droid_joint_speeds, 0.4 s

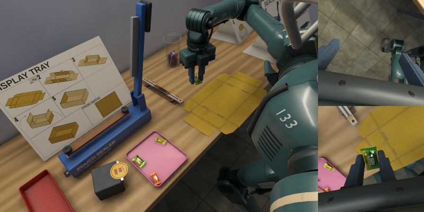R joints 105 61 -85 127 -73 99 -63, 340 -222 159, 0 1 -100, -76 -65 -1, 25. L joints 1 105 9 112 108 -94 24, 348 423 169, 0 0 -100, 0 -100 0, 110. Torso joints 312. Base. Camera 244 371 630, 28 -65 -71, -95 -30 -9

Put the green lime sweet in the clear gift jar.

[0.02, 0.36, 0.03, -0.46, -0.13, 0.24, -0.77, 0.86, 0.00, 0.00, 0.00, 0.00, 0.00, 0.00, 0.00, 0.00, -0.001, 0.000, 0.000, 0.000]
